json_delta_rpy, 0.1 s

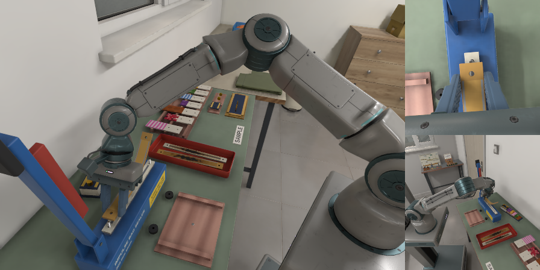R 533 353 120, -14 31 -94, 91 41 0, 30. Base. Camera 179 515 609, 47 -65 -59, -78 -62 7

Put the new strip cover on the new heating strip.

{"arm": {"position": {"x": -0.6, "y": 1.9, "z": -1.0}, "grip": 0.24}}
